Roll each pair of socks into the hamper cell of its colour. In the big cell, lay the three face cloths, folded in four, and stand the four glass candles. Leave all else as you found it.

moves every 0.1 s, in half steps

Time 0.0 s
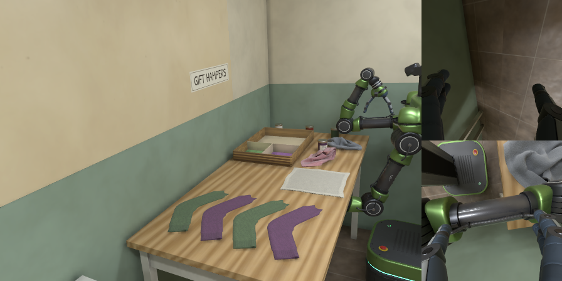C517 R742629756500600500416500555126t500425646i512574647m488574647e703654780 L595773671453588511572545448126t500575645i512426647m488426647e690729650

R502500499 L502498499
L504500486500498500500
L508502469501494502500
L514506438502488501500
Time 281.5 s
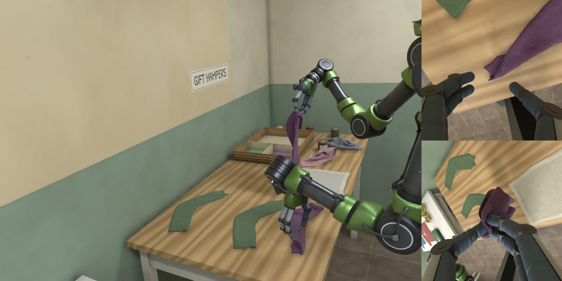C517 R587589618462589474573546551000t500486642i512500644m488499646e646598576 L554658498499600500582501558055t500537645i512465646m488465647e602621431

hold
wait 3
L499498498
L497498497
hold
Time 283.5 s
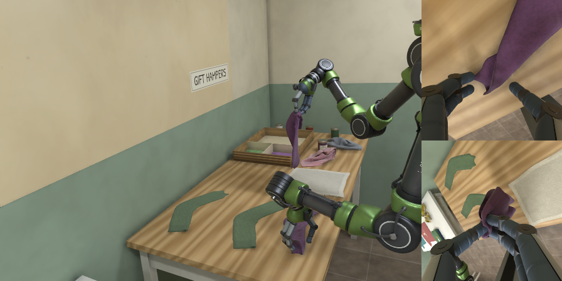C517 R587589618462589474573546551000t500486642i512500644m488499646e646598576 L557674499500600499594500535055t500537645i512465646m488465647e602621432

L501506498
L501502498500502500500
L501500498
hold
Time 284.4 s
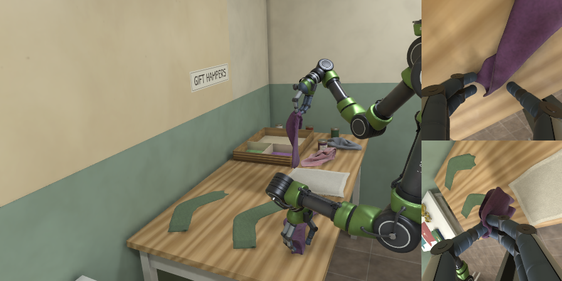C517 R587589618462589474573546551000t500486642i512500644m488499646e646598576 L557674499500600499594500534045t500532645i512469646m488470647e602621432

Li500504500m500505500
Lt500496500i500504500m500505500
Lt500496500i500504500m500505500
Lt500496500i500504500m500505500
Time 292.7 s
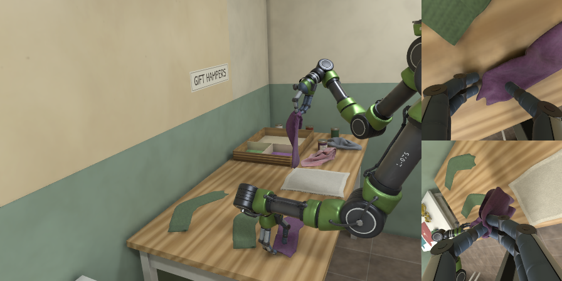C517 R587589618462589474573546551000t500486642i512500644m488499646e646598576 L539676501519598502583483554041t500530645i512472646m488472647e584615442

L495500495495500505500
L495498495494502508500
L494498493494502510500
L494498493494502510500
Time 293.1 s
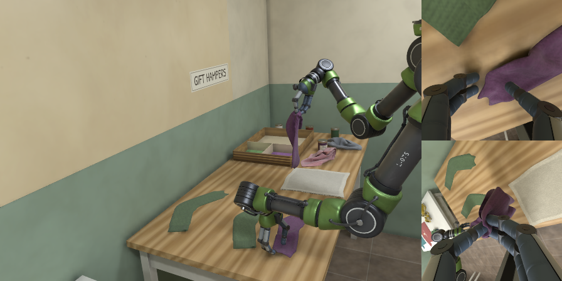C517 R587589618462589474573546551000t500486642i512500644m488499646e646598576 L537676501514599499584489553040t500530645i512472646m488472647e585615442

L496498493494500510500
L496498495494500510500
L495498495494500510500
L495498495494502510500
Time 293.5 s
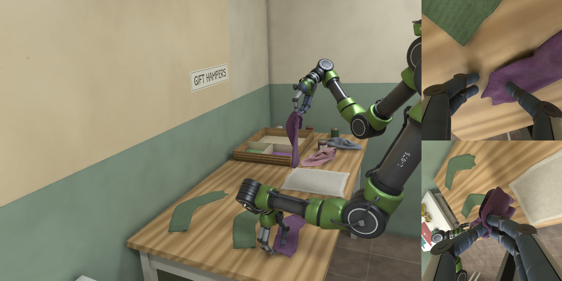C517 R587589618462589474573546551000t500486642i512500644m488499646e646598576 L536676500509599495584495553040t500530645i512472646m488472647e586616442

L494496493494502510500
L494496493494502508500
L494496493494500508500
L494496493494500510500
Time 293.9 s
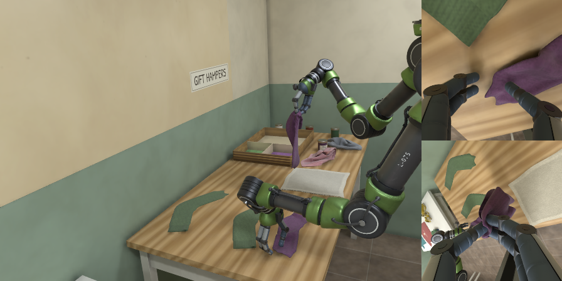C517 R587589618462589474573546551000t500486642i512500644m488499646e646598576 L535676499504600492585501553040t500530645i512472646m488472647e586616442

hold
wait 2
L499498498
hold
hold
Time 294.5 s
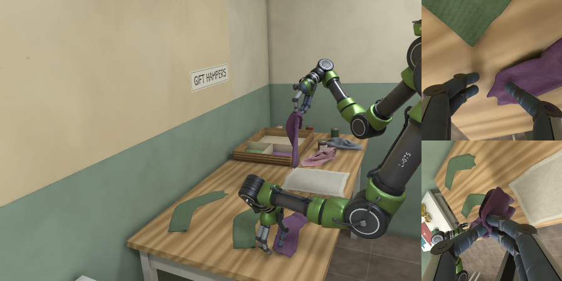C517 R587589618462589474573546551000t500486642i512500644m488499646e646598576 L535675499502600491585504553040t500530645i512472646m488472647e587616442

L499478496504494501500t500509500i500490500m500491500
L495454495508488500500t500517500i500482500m500482500
L485422492515478500500t500524500i500475500m500475500
L476398488518472499500t500522500i500478500m500477500
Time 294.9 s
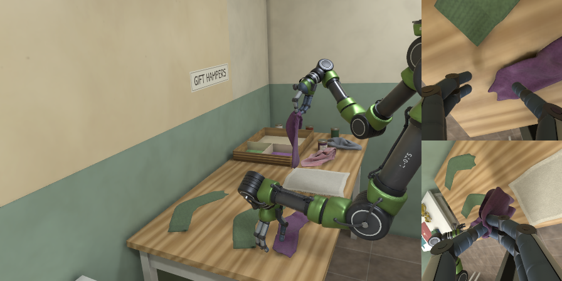C517 R587589618462589474573546551000t500486642i512500644m488499646e646598576 L534670499502600494582502557072t500545645i512456647m488456647e588617440

L463388486518466499500t500514500
L450388483516462498500
L436392480512458497500
L428392479511456495500
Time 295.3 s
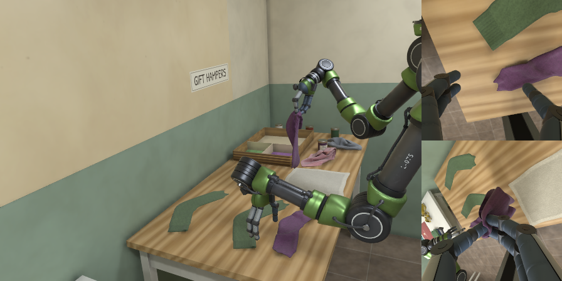C517 R587589618462589474573546551000t500486642i512500644m488499646e646598576 L526652497503600504569495573099t500559645i512443647m488442647e585616438

L423390478509456495500i500499500
L421388477509456495500
L421388477509456495500
L421390477509458495500
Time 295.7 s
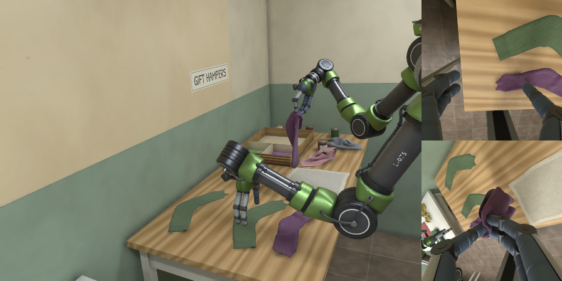C517 R587589618462589474573546551000t500486642i512500644m488499646e646598576 L514635494504599510549489587100t500559645i512442647m488442647e576612439

L420390475509458495500
L420392473507458494500
L422396472502458491500
L422400472496460485500
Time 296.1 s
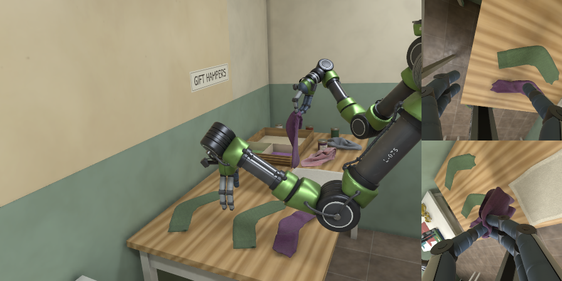C517 R587589618462589474573546551000t500486642i512500644m488499646e646598576 L501618491505599515527485595100t500559645i512442647m488442647e565606439

L423404472488462480500
L425408471485464475500
L425412469482466474500
L427414469480466474500
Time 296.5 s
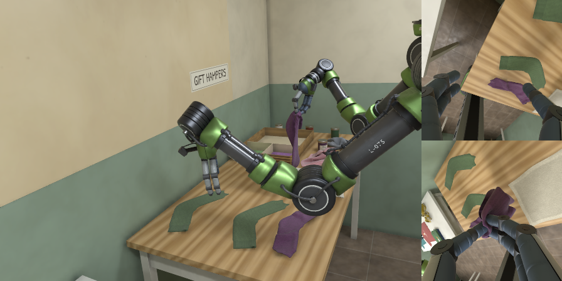C517 R587589618462589474573546551000t500486642i512500644m488499646e646598576 L488603487515598509505490599100t500559645i512442647m488442647e550594441

L427414469480466472500
L426414467480464472500
L426414467480464472500
L426414467480466474500
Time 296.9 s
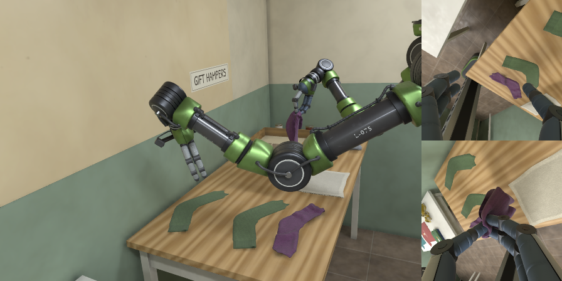C517 R587589618462589474573546551000t500486642i512500644m488499646e646598576 L477590482529596502485502599100t500559645i512442647m488442647e536577443

L426414467480466474500
L428416466480466474500
L440428471483470478500
L454442476487476483500
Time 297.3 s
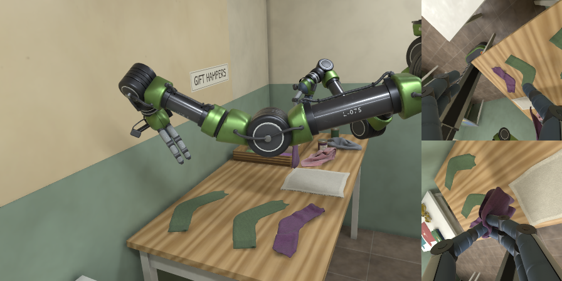C517 R586589618462589474573546551000t500486642i512500644m488499646e646598576 L465577477543590499469516594100t500559645i512442647m488442647e525554442

L474464482491486490500
hold
hold
hold
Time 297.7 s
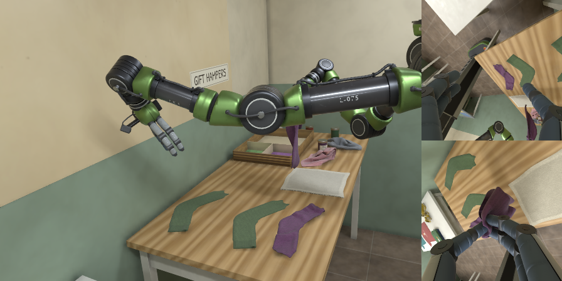C517 R587589618462589474573546551000t500486642i512500644m488499646e646598576 L461572475547588498464521591100t500559645i512442647m488442647e523543442

hold
hold
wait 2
L506498498
L508498498
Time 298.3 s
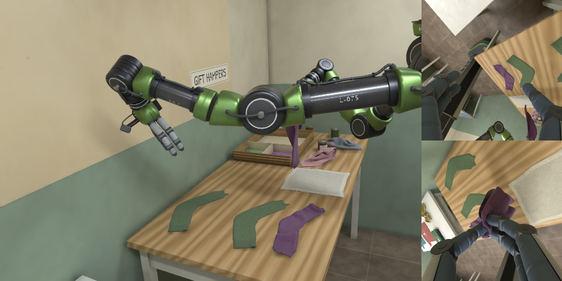C517 R587589618462589474573546551000t500486642i512500644m488499646e646598576 L461572475547588498464521591100t500559645i512442647m488442647e523543442

hold
hold
hold
hold
R495500483500498500500
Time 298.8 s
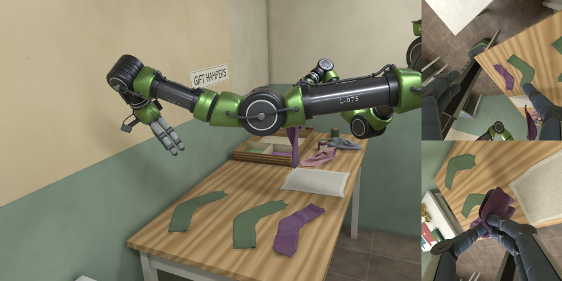C517 R587589618462589474573546551000t500486642i512500644m488499646e646598576 L462572475547588498464521591100t500559645i512442647m488442647e523544442

R490502465500494500500
R479504439500490500500
R472506421498488501500
R466508408499488502500
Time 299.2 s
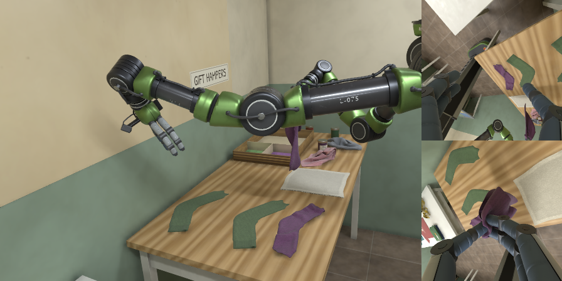C517 R583590609464589472571546554000t500486642i512500644m488499646e644600573 L462572475547588498464521591100t500559645i512442647m488442647e523544442

R464510400499488502500
R461508399499488502500
R461510399497486503500
R461510399497486503500
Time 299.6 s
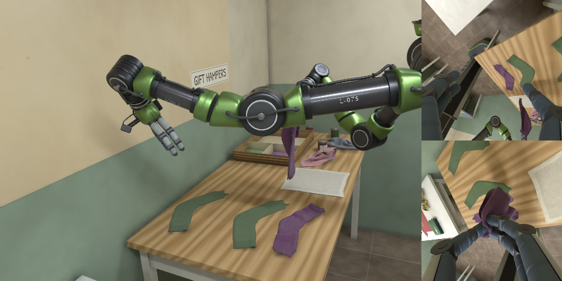C517 R576591593465588469566547559000t500486642i512500644m488499646e642605564 L462572475547588498464521591100t500559645i512442647m488442647e523544442

R461510399496486501500
R461510399498486501500
R464510400499486502500
R464510400499488502500
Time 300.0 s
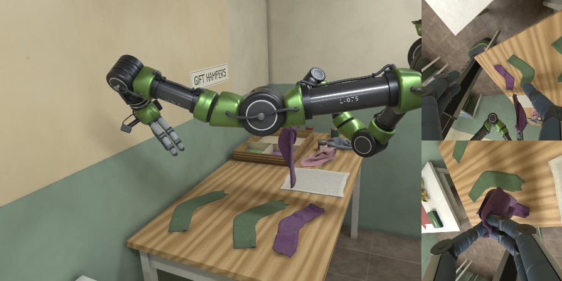C517 R570593577467588466561548563000t500486642i512500644m488499646e639609557 L462572475547588498464521591100t500559645i512442647m488442647e523544442

R464510400497488503500
R463510398497486503500
R463510398497486503500
R464510400499484502500
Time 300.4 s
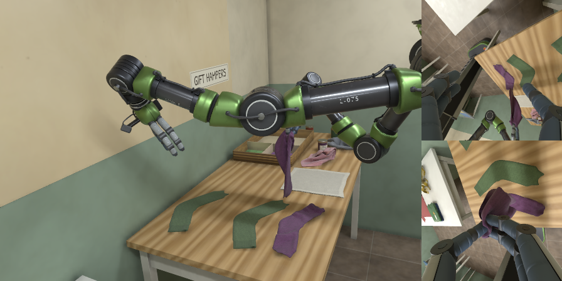C517 R563595561468587462556549567000t500486642i512500644m488499646e638611549 L462572475547588498464521591100t500559645i512442647m488442647e523544442

R466510400499482502500
R468510399498478501500
R469508398498476501500
R469508398500474500500
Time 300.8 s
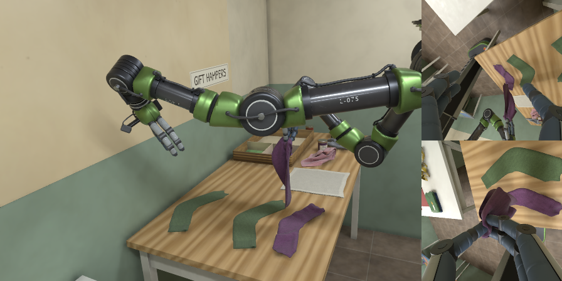C517 R557597545473587458547550573000t500486642i512500644m488499646e635613543 L462572475547588498464521591100t500559645i512442647m488442647e523544442

R471510398500472500500
R471510398500470500500
R473510395498468501500
R473510395499468502500
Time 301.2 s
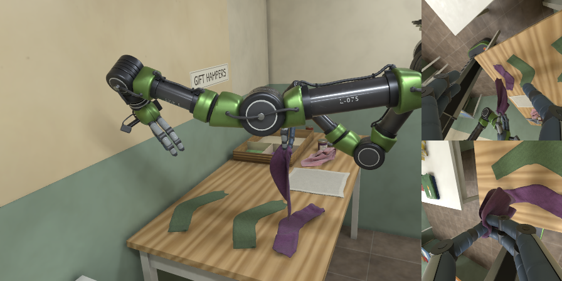C517 R552599529480587454535550580000t500486642i512500644m488499646e631612537 L461572475547588498464521591100t500559645i512442647m488442647e523544442

R473510397499468502500
R473510397499468502500
R473510397500466500500
R473510397500466500500
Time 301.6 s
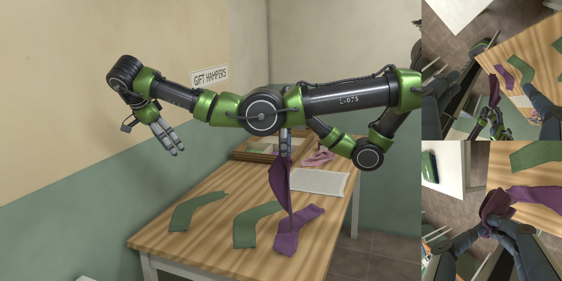C517 R548601512489587451520550584000t500486642i512500644m488499646e626611532 L461572475547588498464521591100t500559645i512442647m488442647e523544442

R472510400500466500500
R473512404498464501500
R472512408498464501500
R473512410498464501500
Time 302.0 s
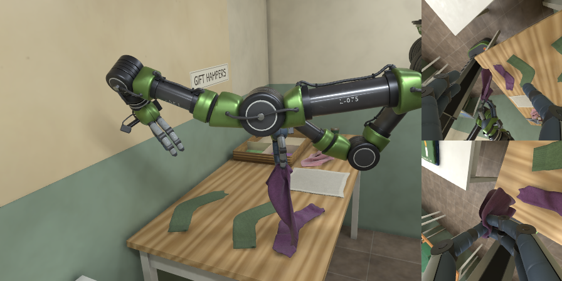C517 R543603497499587450503550587000t500486642i512500645m488499646e619608527 L461572475547588498464521591100t500559645i512442647m488442647e523544442

R474512414501464502500
R479510427501468502500
R486508442501474502500
R492504463
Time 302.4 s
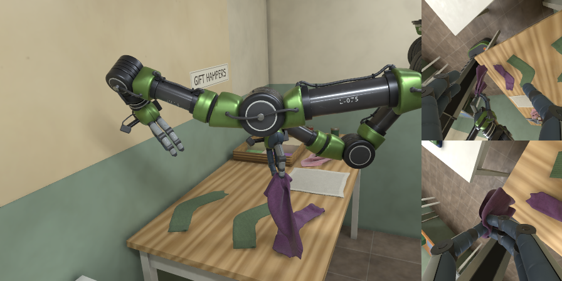C517 R539605485507587451488550586000t500486642i512500645m488499646e611603522 L461572475547588498464521591100t500559645i512442647m488442647e523544442

hold
hold
hold
hold
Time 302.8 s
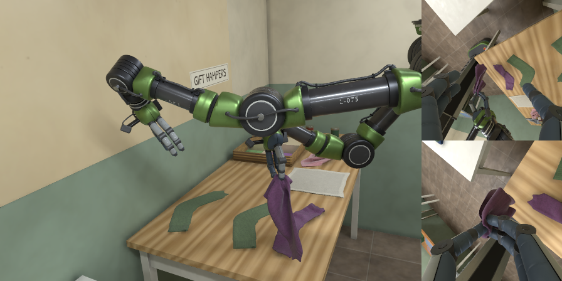C517 R539605484508587451486550586000t500486642i512500645m488499646e610602521 L461572475547588498464521591100t500559645i512442647m488442647e523544442

R502498501
hold
hold
hold
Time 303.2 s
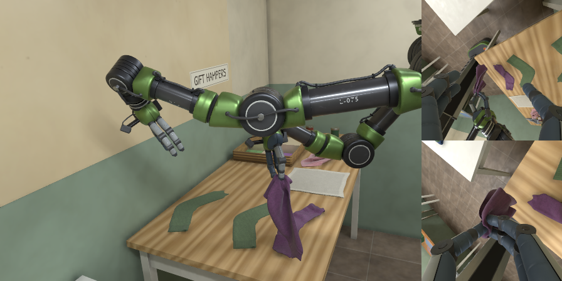C517 R538605484508587451486550586000t500486642i512500645m488499646e610602521 L461572475547588498464521591100t500559645i512442647m488442647e523544442

hold
R504498505
hold
hold
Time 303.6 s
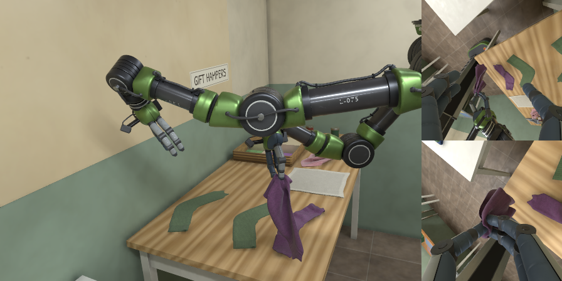C517 R538605484508587451486550586000t500486642i512500645m488499646e610602521 L461572475547588498464521591100t500559645i512442647m488442647e523544442

hold
hold
hold
hold
